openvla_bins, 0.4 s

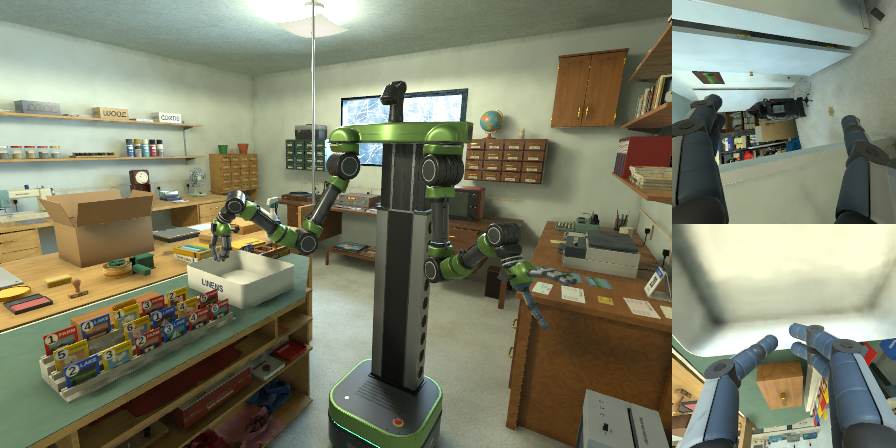R -470 133 1405, -8 100 -1, 84 6 -55, 13, tips 0 -15 145, 12 14 147, -12 15 147. L 569 205 910, 32 50 -80, -12 86 49, 126, tips 0 75 145, 12 -74 147, -12 -74 147. Base. Camera 587, 1 -98 -22

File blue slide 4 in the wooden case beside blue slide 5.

124 141 56 125 128 128 26 128 128 128 128 128 128 128 128 128 128 128 128 128 128 128 255 128 128 128 128 128 128 128 128 128 128 128 128
